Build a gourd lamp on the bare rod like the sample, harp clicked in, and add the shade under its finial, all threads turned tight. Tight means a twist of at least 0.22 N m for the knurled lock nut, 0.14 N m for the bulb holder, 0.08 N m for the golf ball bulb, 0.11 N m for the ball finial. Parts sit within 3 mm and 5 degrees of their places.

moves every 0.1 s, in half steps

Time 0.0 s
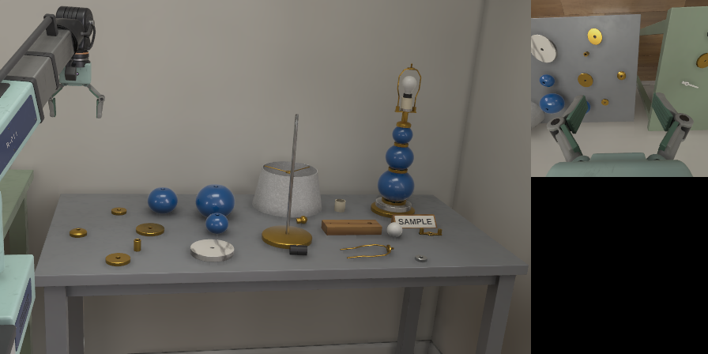C517 R392583641500600500402500480096e390535618

hold
R514502502
R534508505502498504500
R566520510504498504500
R598536514504496506500
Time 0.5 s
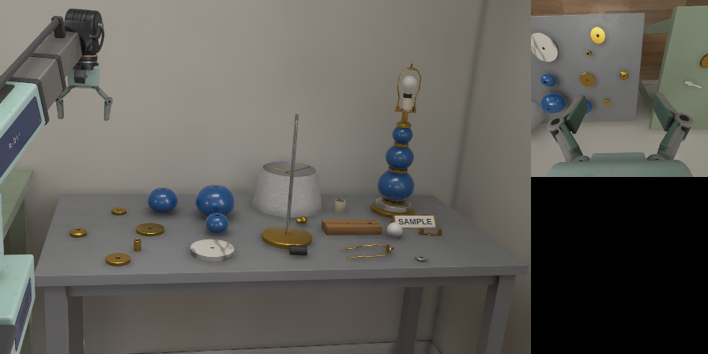C517 R398584642498600501402499479096e395536618

R620554519502496504500
R631570525502492504500
R631584529502490502500
R629594533502486502500
R623604535502480502500
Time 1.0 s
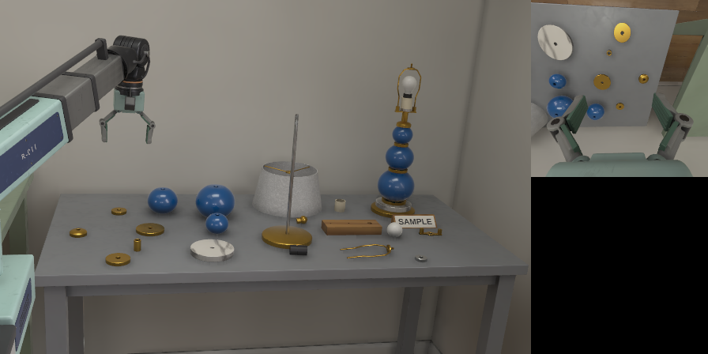C517 R424600648495600502404496472096e418548622

R615612537502474500500
R609618537504470498500
R603622536504466496500
R603624532504462496500
R603626526506460494500
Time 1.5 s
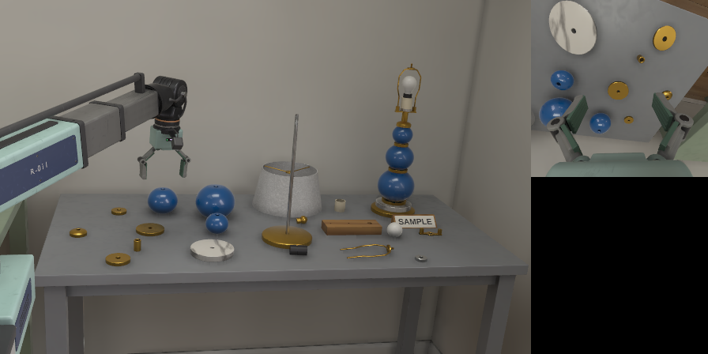C517 R446625655495600503413497451096e438568630

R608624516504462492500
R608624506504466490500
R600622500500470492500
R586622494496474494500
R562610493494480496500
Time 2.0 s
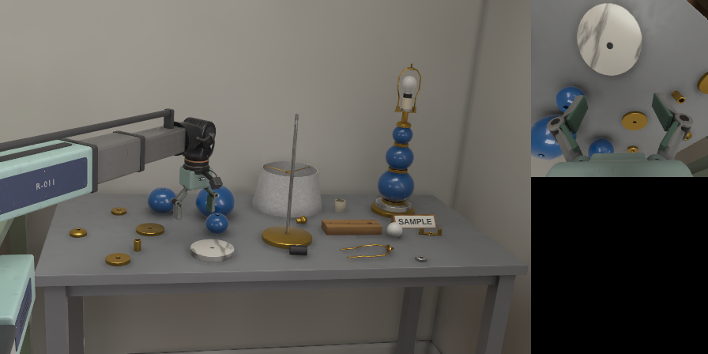C517 R466650656499600503426501432096e454590632

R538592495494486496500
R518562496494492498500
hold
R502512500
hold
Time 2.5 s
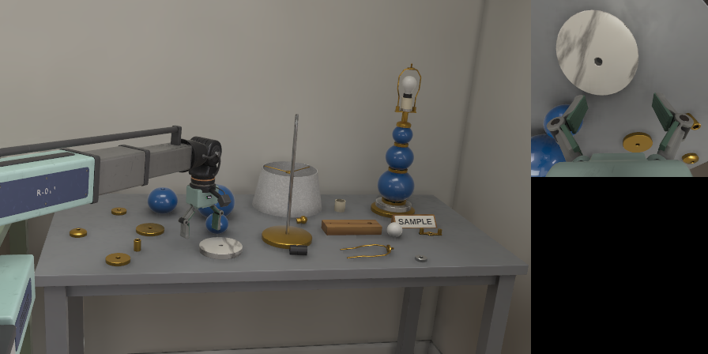C517 R470660656500600500430500429096e458601634

hold
hold
R510486508502502498500
R522474519504506496500
R543476539504514496500
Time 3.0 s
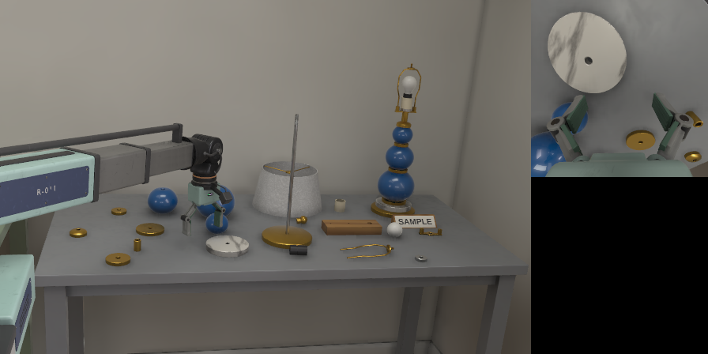C517 R472658658501600501429501430096e459600635

R557490553502518498500
R553512551500518502500
R539526537498514504500
R522524519
R510514508498504502500
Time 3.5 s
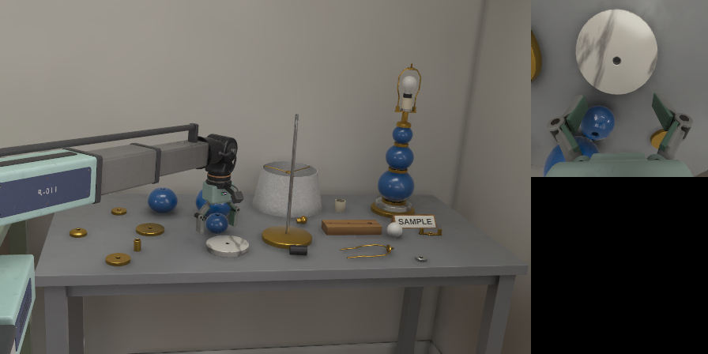C517 R480660666500600500422500438096e467601643

hold
hold
hold
R500514500
R502528500
R502540500
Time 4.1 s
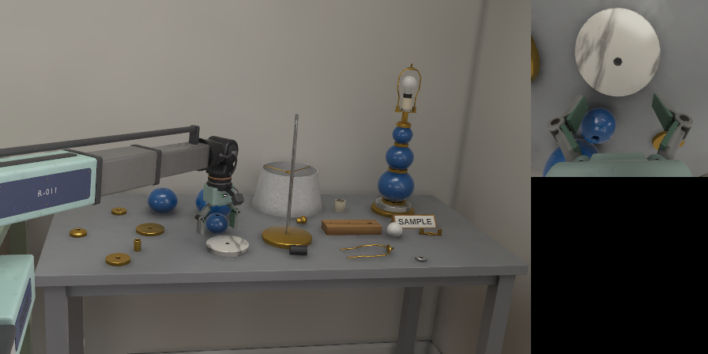C517 R480662666500600500422500438096e468603644

R502542500
R502536498
R504528494
R508516488
R512508482
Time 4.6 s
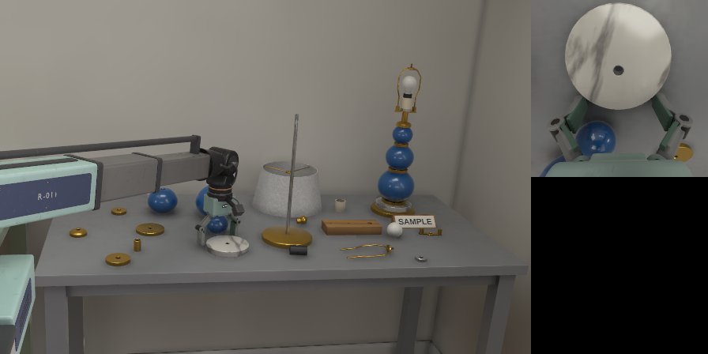C517 R481669665500600500422500438096e469609643

R519502476500502500500
R525500469
R533500459
R537500451
R539500449
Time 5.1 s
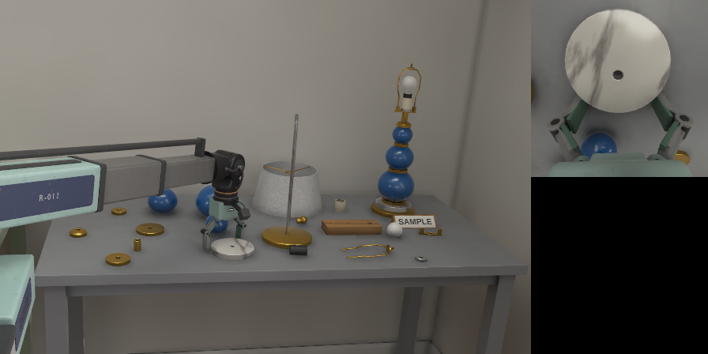C517 R486669659500600500421500438096e473609638

R539500449
R539500449
R541502447
R539500449
R539500449
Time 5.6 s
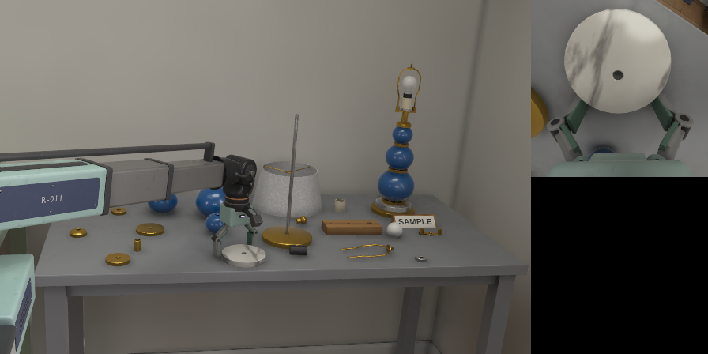C517 R494669649500600500421500439096e480609628

R537498449
R537500451
R533500457
R527500467
R517500478
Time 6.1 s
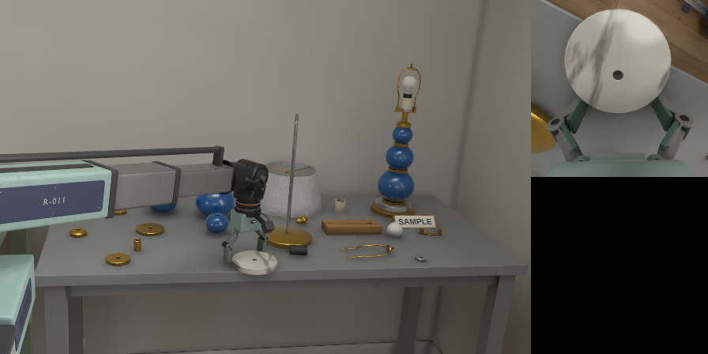C517 R501669640499600500421500438096e486609620

R508500488
hold
hold
hold
R498484502
R496466504502502500500
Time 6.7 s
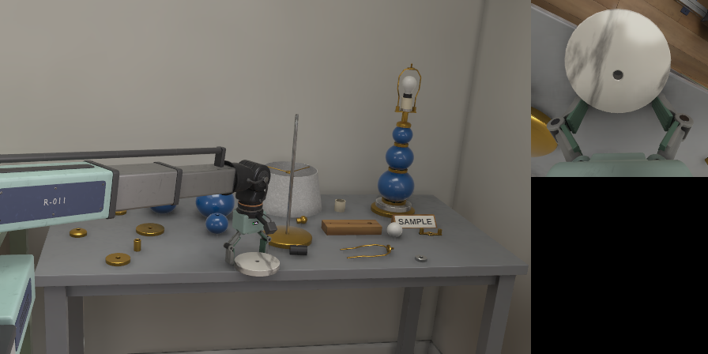C517 R502669638500600500421500438096e486609619

R494444506506508504500
R494432500514518510491
R505426478525538525500
R513426452537556539473
R528436429543570551500
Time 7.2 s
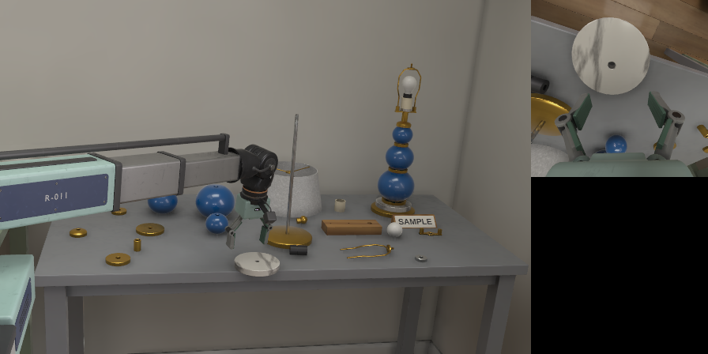C517 R502656636490599513412497453075e491598610

R536450413543574559476
R544470407540576567500
R548484407538574571483
R550500413536572575500
R550512417534568579500
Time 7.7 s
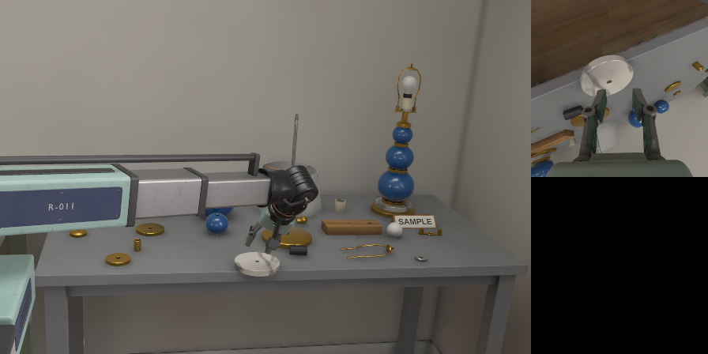C517 R510650618465579551408461497041e510602576

R546528427534564583500
R544540435534560587500
R535552449534554591500
R527560461534548593500
R517566478534540591500
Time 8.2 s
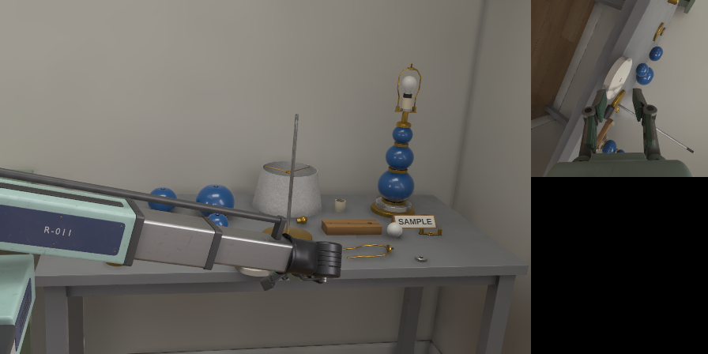C517 R519658606456538582452414514041e521630550

R506566494532532585500
R498552508528522569500
R494536514523512553500
R494518512515506530500
hold
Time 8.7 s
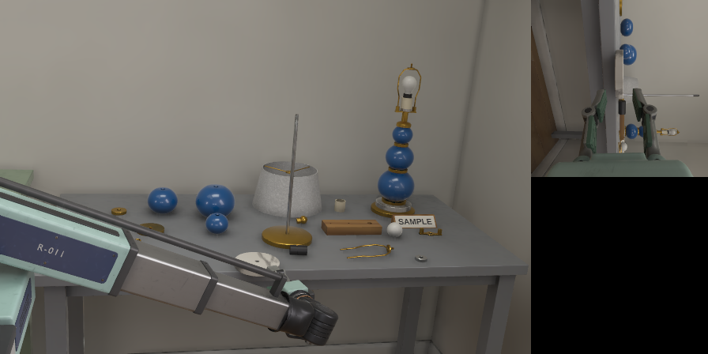C517 R519668606460502592498400501041e520656545

R498502504
R498500502500500502500
hold
R500500500
hold
R498500508
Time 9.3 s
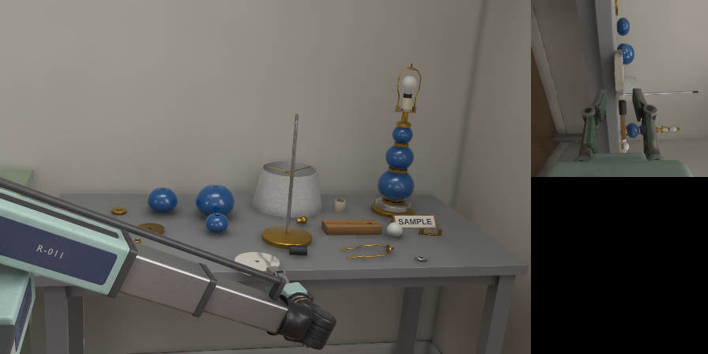C517 R518668607461500592500400500041e520658546

R491500526
R483500542
R479500554
R479500554
R481500546
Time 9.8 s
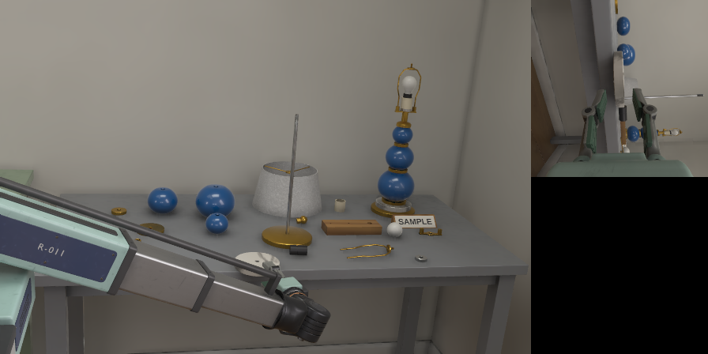C517 R515668614461500592500400500041e517658553

R487500532
hold
hold
hold
R500500500500500500460
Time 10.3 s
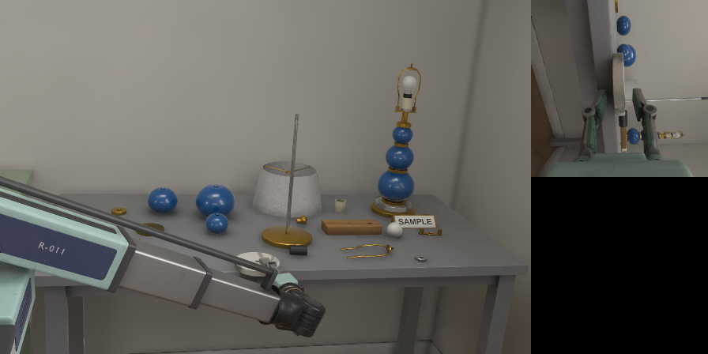C517 R514668618461500592500400500041e516658556

hold
hold
hold
hold
hold
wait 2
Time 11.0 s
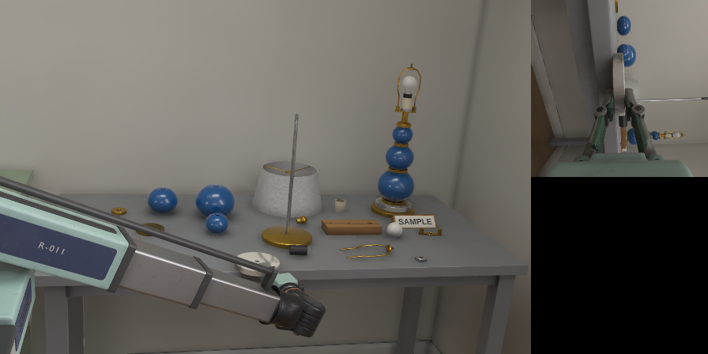C517 R514668618461500592500400500016e516657556

R500482500
R500458500
R500424504500504500500
R500398510502510500500
R502376518504516500500
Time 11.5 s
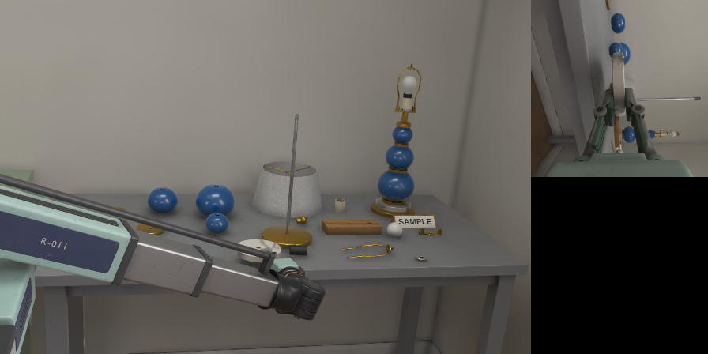C517 R514656619463501593500400501016e514649556

R505362526504518500500
R507356532504520502500
R509354536502522502500
R511354538502524502500
R513354536502524500500
